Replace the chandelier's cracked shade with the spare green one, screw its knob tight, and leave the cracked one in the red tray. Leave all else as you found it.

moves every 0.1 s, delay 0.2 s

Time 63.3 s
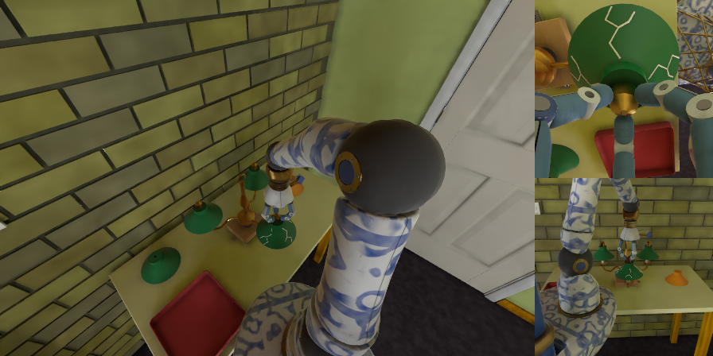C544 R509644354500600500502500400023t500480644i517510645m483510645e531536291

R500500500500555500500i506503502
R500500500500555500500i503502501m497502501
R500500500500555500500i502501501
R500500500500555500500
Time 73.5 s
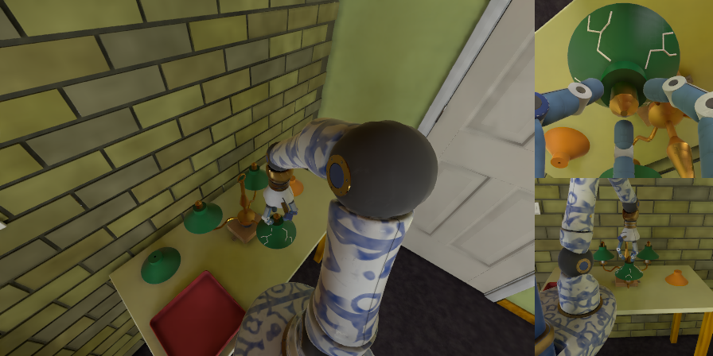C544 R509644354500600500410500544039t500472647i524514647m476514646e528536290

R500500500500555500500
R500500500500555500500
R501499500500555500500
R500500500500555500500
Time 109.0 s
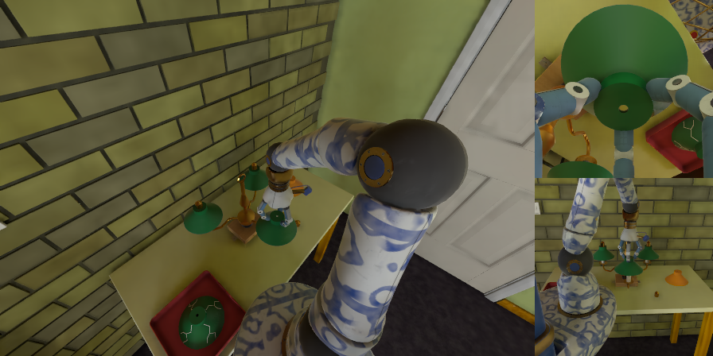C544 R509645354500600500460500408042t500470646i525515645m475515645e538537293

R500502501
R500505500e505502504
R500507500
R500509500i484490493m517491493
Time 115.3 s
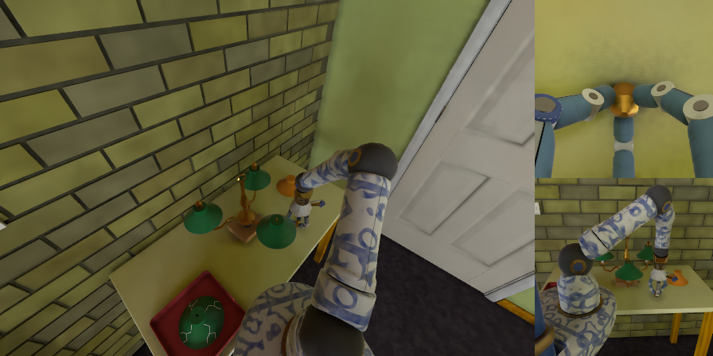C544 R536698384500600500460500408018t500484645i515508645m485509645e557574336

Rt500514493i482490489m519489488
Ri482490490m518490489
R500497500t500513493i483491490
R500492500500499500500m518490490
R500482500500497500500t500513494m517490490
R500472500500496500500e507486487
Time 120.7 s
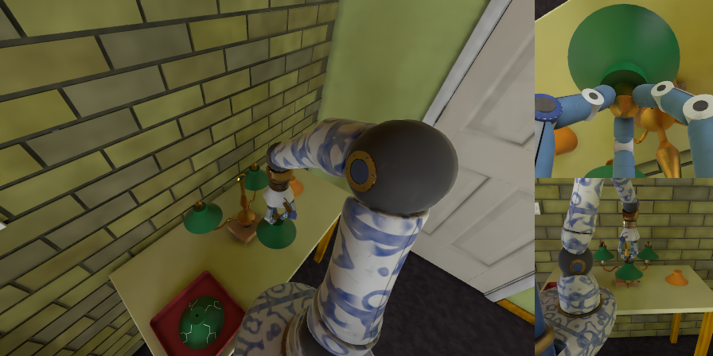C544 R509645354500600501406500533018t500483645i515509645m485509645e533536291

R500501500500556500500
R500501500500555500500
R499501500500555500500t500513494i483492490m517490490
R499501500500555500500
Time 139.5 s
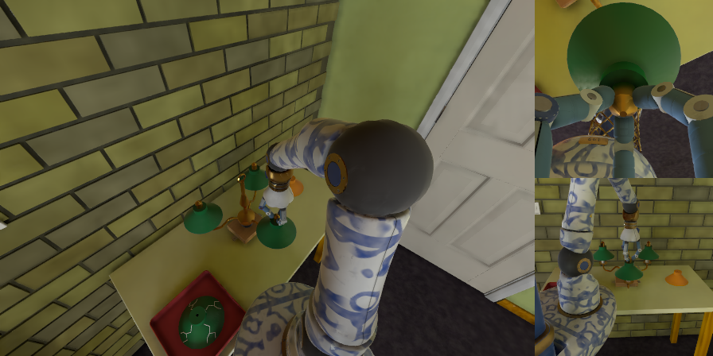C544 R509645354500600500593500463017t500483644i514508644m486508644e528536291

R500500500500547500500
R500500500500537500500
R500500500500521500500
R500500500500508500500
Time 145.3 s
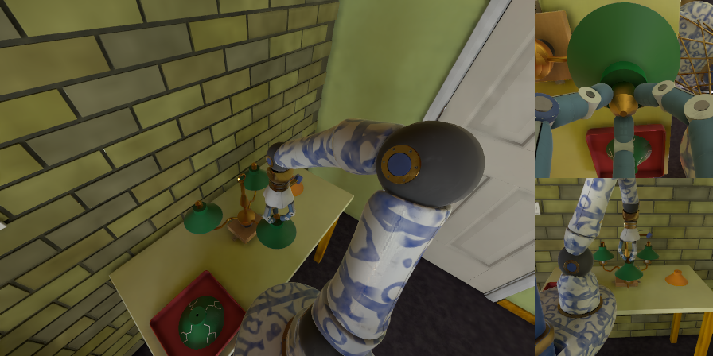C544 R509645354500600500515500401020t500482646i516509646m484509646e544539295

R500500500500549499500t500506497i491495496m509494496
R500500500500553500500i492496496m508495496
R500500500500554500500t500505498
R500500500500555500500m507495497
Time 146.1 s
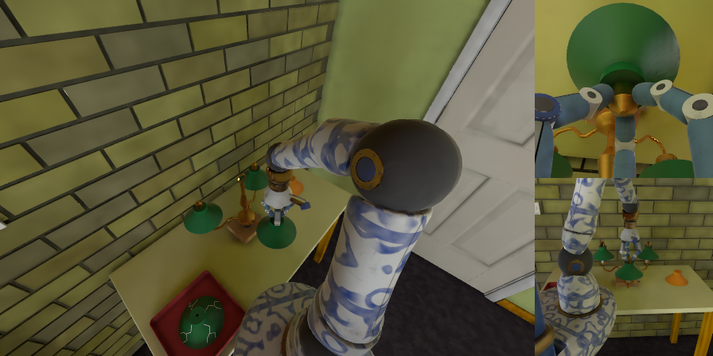C544 R509645354500600500404500472020t500482646i516507646m486511646e535537292

R500500500500554500500
R501500500500555500500t500505498i492502498m503489497
R501500500500555500500t500504498i492503498m502489497
R501501501500554500500i493502498
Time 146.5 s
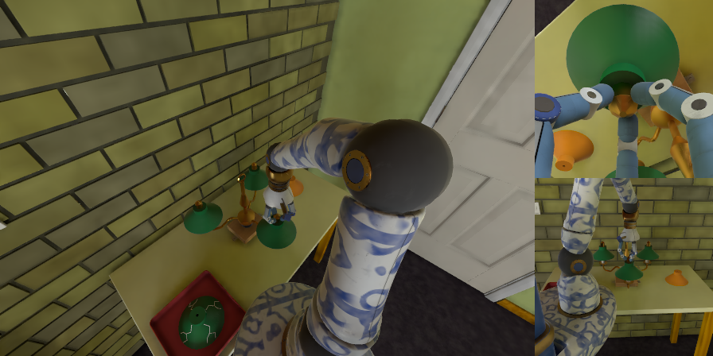C544 R509645354500600500408500539019t500482646i516507646m487512646e533536292

R500501500500555500500
R500500500499554500500i493498497m505493497e500500501
R500500500499554500500t500506498i491496496m507495496
R500500500500554500500t500505498i493496497m507496497
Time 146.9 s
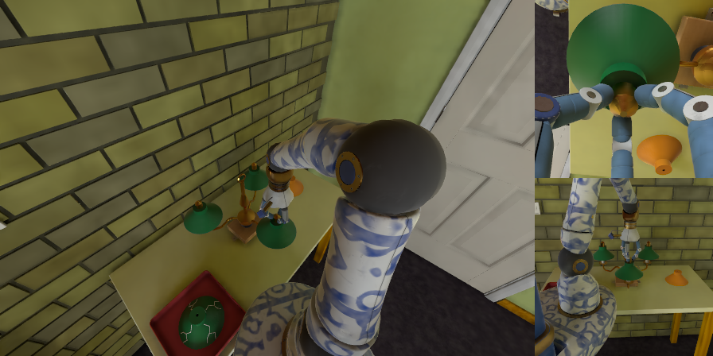C544 R509645354500600500471500596020t500482646i515510646m483507646e531536291

R500500499500554499500t500506498i491496496m507496497
R500500500500554500500i490498496
R500501500500555500500i489500496m506491496
R500501500500555500500
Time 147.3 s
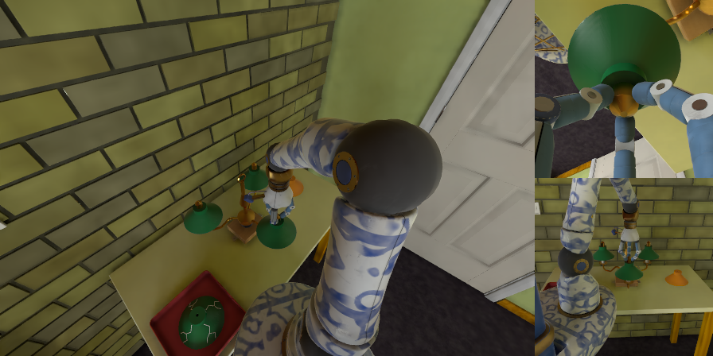C544 R509645354500600500546500589020t500482646i516507646m485510646e530536291

R500500499500555500500t500505498i491501497m504491497
R501500499500555500500t500504498i492501497m504492497
R500500500500555500500m504493497
R500500500500555500500t500503498i493499497
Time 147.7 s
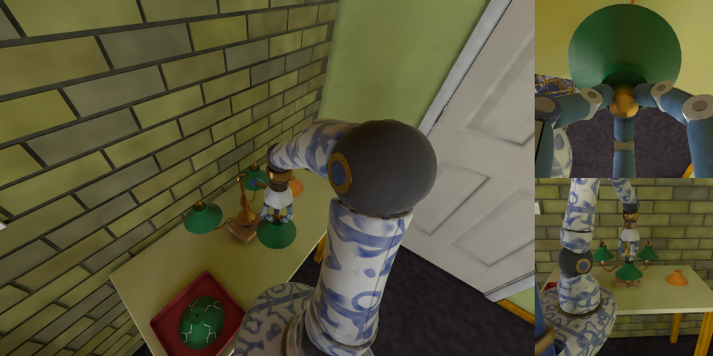C544 R509645354500600500595500530020t500482646i516509646m484508646e529536291

R500500500500553499500t500504498i492498497m505496497
R500500500500550499500t500506498i491497496m507495497
R500500500500546500500t500507497i490495495m508495496
R500500500500539500500m508494496
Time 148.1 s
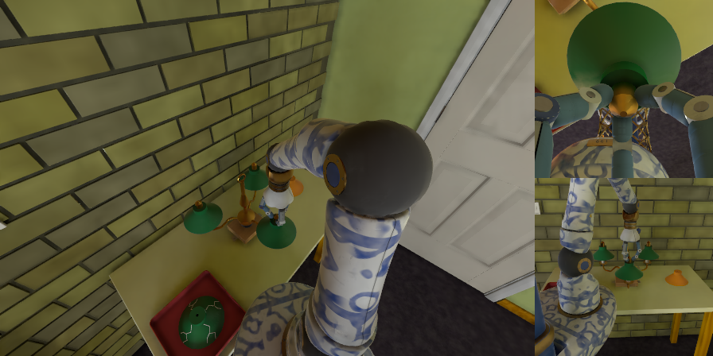C544 R509645354500600500593500464020t500481646i515510646m484508646e528536290

R500501500500530500500t500507497m507492496
R500501500500518500500m506490496
R500500500i488499496
Rm505489496
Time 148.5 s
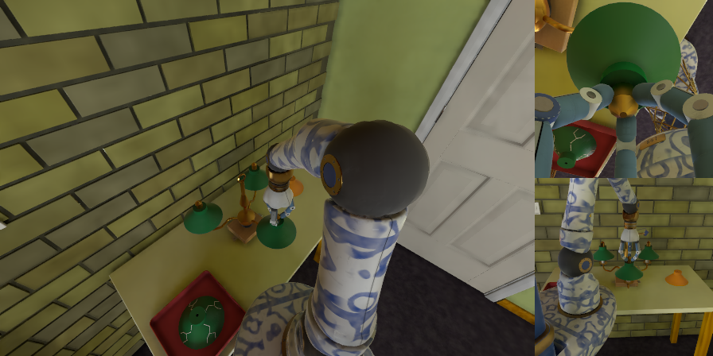C544 R509645354500600500563500422019t500482646i516507645m486511646e527536290

hold
Rt500506498i492499497m505493497
R500500500500499500500t500502499i497500499m502497499
Rt500499500i501500500m500501500
R500501500500499500500t500499500i501501500m499501500
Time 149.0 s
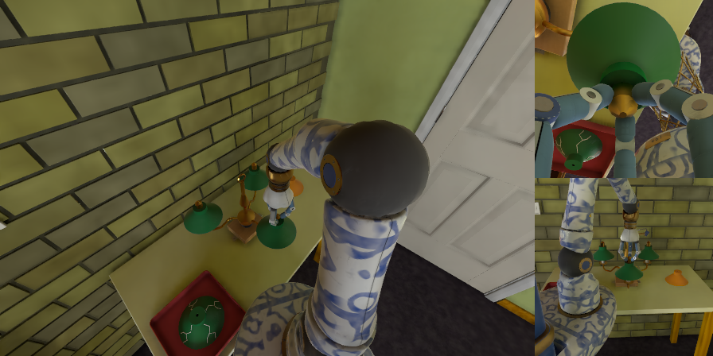C544 R509645354500600500563500422020t500481646i516507646m485510646e527536290

R500501500500497500500t500498500i501501500m498501500
R500500500500488500500t500498500i502502500m498501500
R500500500500477500500t500494500i505504500m494503500
R500499500500465500500t500494500i506505500m493503500
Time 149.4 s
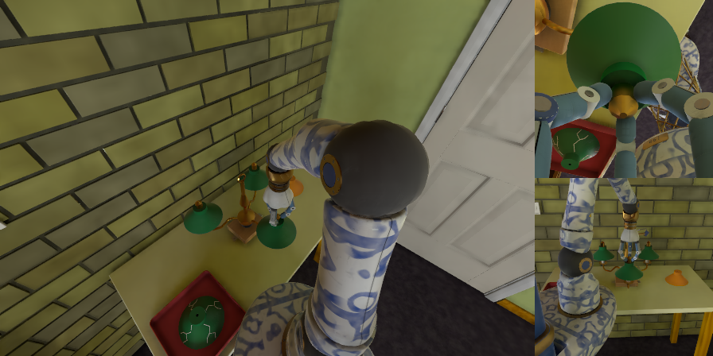C544 R509646354500600500569500427025t500479646i518508646m484512646e527536290

R500499500500458500500t500494500e505500501
R500499500500462500500m496501500
R501500500500470500500i502502500
R500500500500482500500
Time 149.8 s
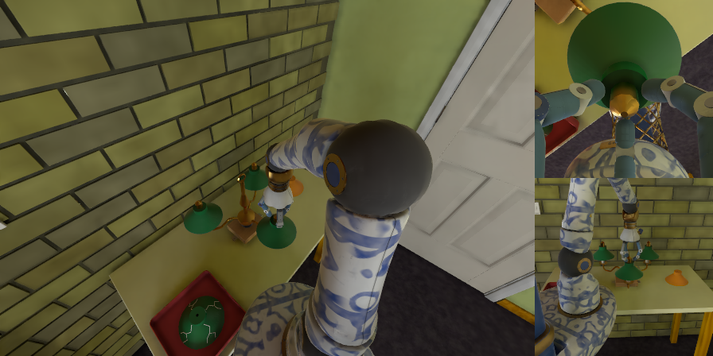C544 R509645354500600500596500472038t500472646i524513646m477514646e528536291

hold
hold
hold
Rt500504501i496498501m504497501
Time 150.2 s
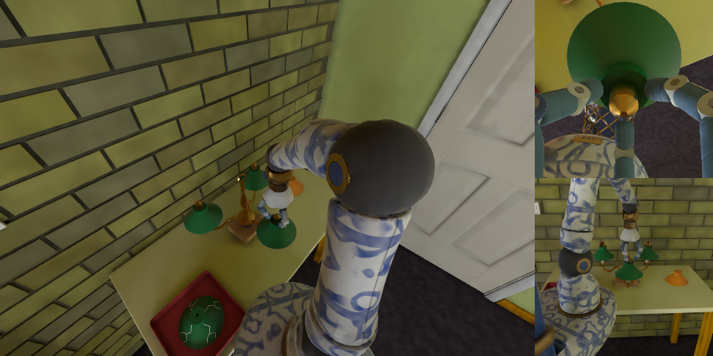C544 R509645354500600500599500487040t500472646i525514646m476514646e529536291

Rt500510501i491495501m509494501
Rt500511500i490495500m509494500
Rt500509497i489494495m511493495
Rt500501499i498499499m503498499
Rt500505498i495497498m506497498
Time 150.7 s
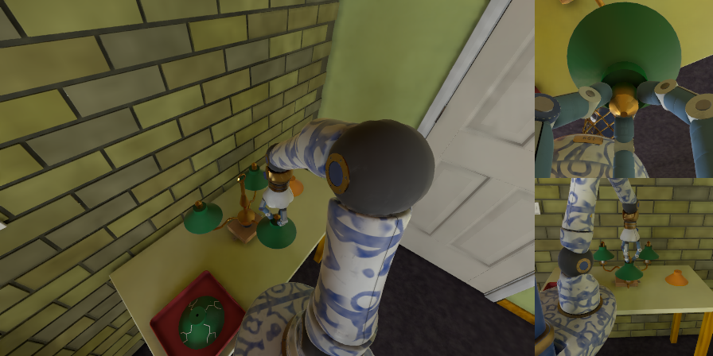C544 R509645354500600500599500487022t500481647i517510646m484509647e529536291

Rt500511496i487493494m513493494
Rt500520491i477487487m523487486
Rt500522488i473484482m527485481
Rt500520490i476486485m524486484
Rt500517491i479487487m521487486
Rt500516492i481489488m519488488
R500499500500501500500t500515493i482489490m518489489
R500499500500504500500t500514493i483490490
R500499500500507500500t500513494i483490491m517490490
R500500500500511500500i484491491m516490491
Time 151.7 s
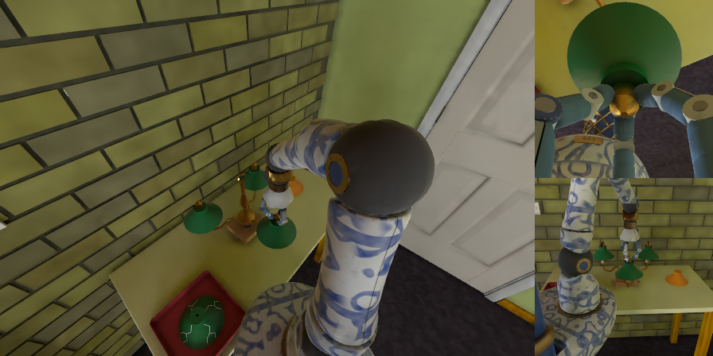C544 R509646354500600500599500486019t500483646i516509646m486508646e528536291

R500500500500514500500m515490491
R500499500500515500500t500512494i484493491m514489491
R501500501500516500500i483494492m513489492
R501500501500516500500m512488492
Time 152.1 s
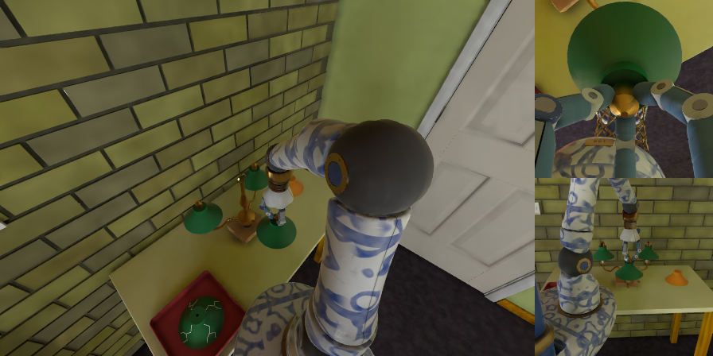C544 R509646354500600500595500470019t500483646i517507646m487510646e528536291

R500499501500515500500i483495492
R500500501500515500500i482495492m512486492
R500500500500515500500
R501499500500515500500i481496491m511485491
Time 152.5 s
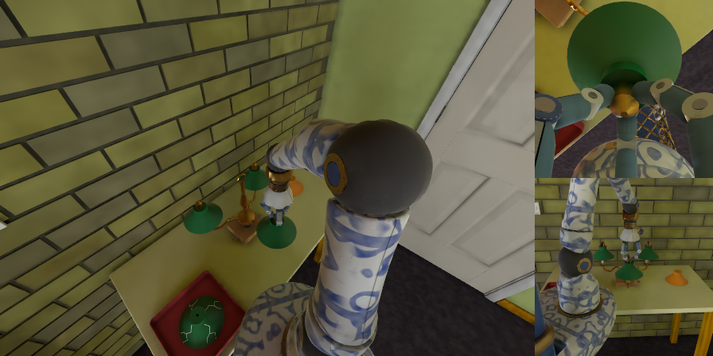C544 R509646354500600500588500452019t500483646i517507646m487511646e528536291

R501500500500514500500
R501500500500513500500
R501499500500513500500i481498491m510484491
R500500501500512500500
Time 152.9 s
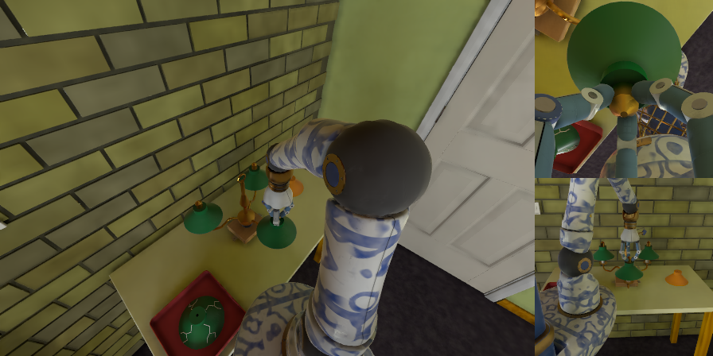C544 R509646354500600500575500434019t500482646i517506646m487511646e528536290

R500500500500509500500t500513494i480498491m510482491
Rt501514493i480498491m512481489
Rt501515493i479498491m513480489
Ri479499491
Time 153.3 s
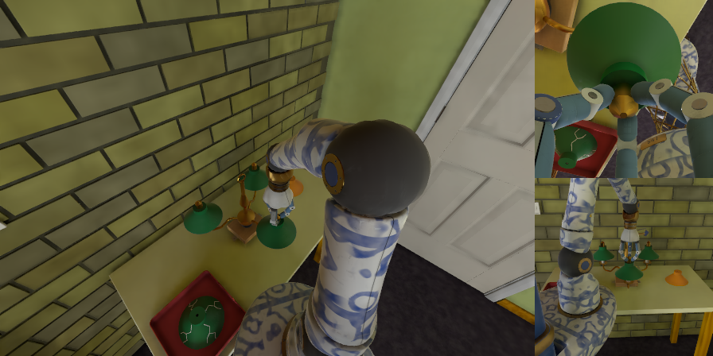C544 R509646354500600500565500424019t500482646i516506645m487511646e527536290

Rt501515493i478499490m513480489
R500500500500503500500t501521489i471494484m521476482
R500500500500506500500t501523487i468493481m523475479
R500499500500510500500t501523487
R500499500500511500500t501523487m523474479
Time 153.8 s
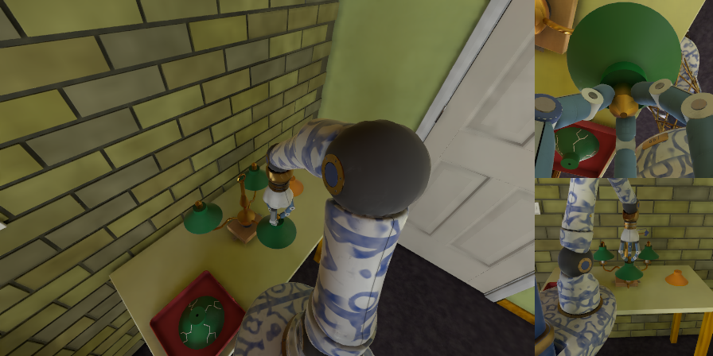C544 R509646354500600500564500423018t500483646i516506646m486510646e527536290

R500500500500512500500t501523487i469494481
R500499500500512500500
R500499500500511500500
R500500500500509500500t501522487i468495481m522474479
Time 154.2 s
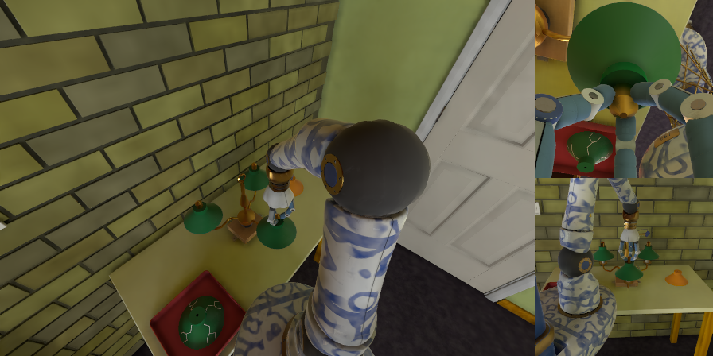C544 R509646354500600500551500414018t500483646i516506645m486510646e527536290

R500499500500506500500
R500499500500503499500
hold
hold
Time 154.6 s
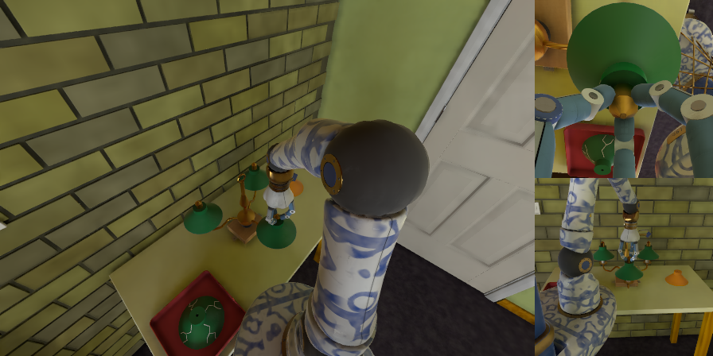C544 R509646354500600500542500409018t500483646i514507645m485509646e527536290

Rt501517491i478491487m522482484
R500499499500499500500t500506497i491498496m507492496
Rt500499500i500501500m499500500
R500500500500497500500t500499500i501501500
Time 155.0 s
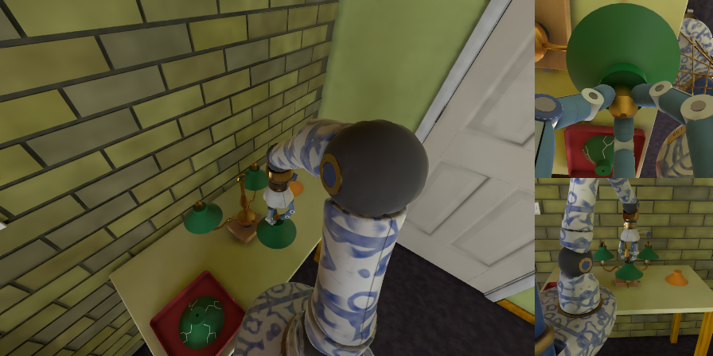C544 R509646354500600500542500409018t500482646i515507646m485509646e527536290

R499500500500486500500t500499500i501502500m498501500
R500500500500472500500t500499500i501502500
R500500500500459500500t500495500i504503500m495503500
R500500500500450501500t500491500i508505500m493504500
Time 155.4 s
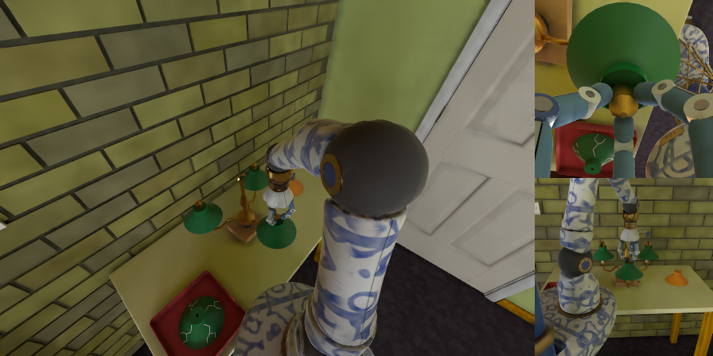C544 R509645354500600500560499420024t500480646i517509646m482510647e527536291

R500500500500446501500t500493500i507504500
R500500500500444500500
R500499500500444500500
R500499500500445500500
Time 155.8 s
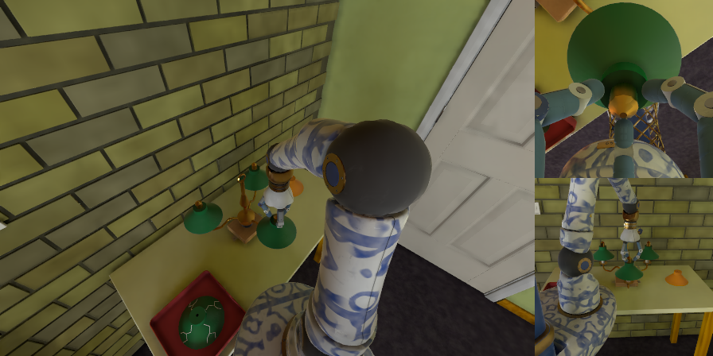C544 R509646354500600500599500483039t500472646i524513646m476514647e528536291

R500500500500444501500e506500501
R500500500500444501500
R501500500500444500500
R500500500500444500500
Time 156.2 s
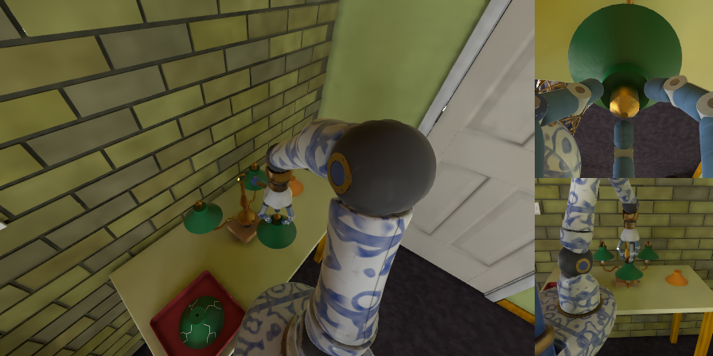C544 R509646354500600500581500558040t500472646i524514646m476514647e530536291

R499500500500444500500
R500500500500446500500
R500500500500452500500
R501500500500463500500
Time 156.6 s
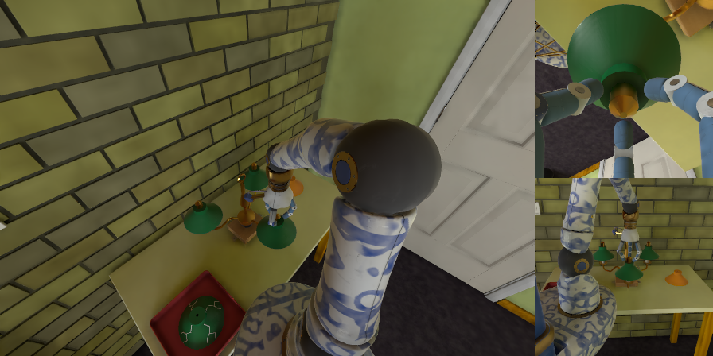C544 R509646354500600500515500599040t500472646i524514646m476514647e530536291

R500499500500479500500
hold
hold
R500500500
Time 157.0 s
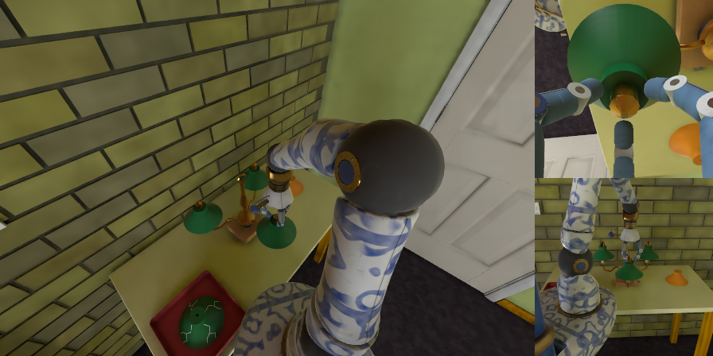C544 R509645354500600500480500598040t500472646i524514646m476514647e531536291

Rt500502500i498499500m503499500
Rt500508500i494497500m507496500
Rt500511500i490495500m511494500
Rt500510500i490495500
Rt500507497i490494496m511494495
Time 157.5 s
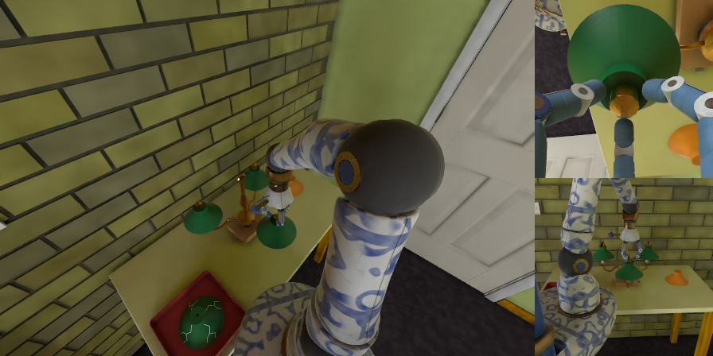C544 R509645354500600500480500598028t500479646i520511646m481511647e531536291

Rt500517491i479488487m522487485
Rt500518490i479487485m523486484
Rt500517491i480489487m522487486
Rt500518491i479488486m523487485
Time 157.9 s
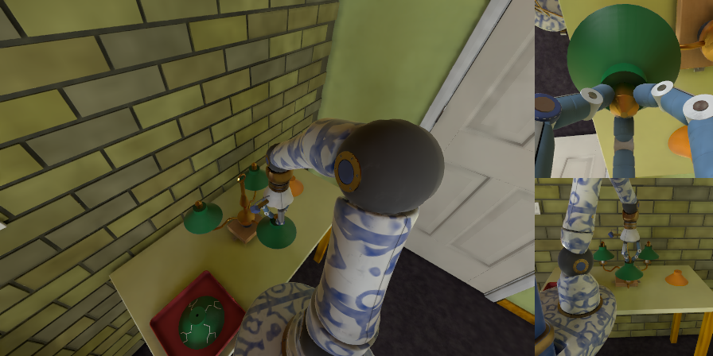C544 R509646354500600500480500598018t500483645i515509645m485508646e531536291

R500499500500502500500t500518490i478488485m523487484
R500499500500505500500i478487485
R500499500500509500500
R500499500500513500500t500519489i476487483m525485482
R500499500500515500500t500522487i472485480m528482479
